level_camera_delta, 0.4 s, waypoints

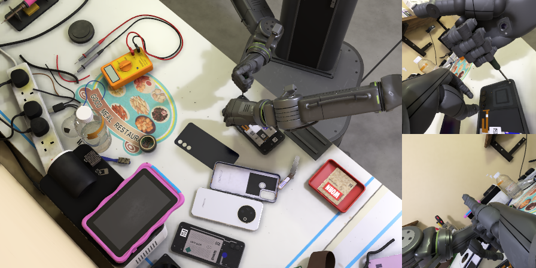R 86 1251 632, 25 -9 -96, -96 -16 -24, 0, tips 59 78 67, 19 36 49, 5 34 44, -10 33 39, -23 30 41. L 45 1342 611, -19 98 7, 92 21 -33, 6, tips 12 -26 105, 13 -52 105, 5 -37 62, -8 -34 56, -18 -33 50. Base. Camera 1380, -3 92 39, 100 3 0

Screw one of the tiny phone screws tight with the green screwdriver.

R476503497500553499500t495503500i499501498m500502501r500502500l500501499 L500500500500500500501t500500499i500499500m500500501r500500501l500500500 B500500500
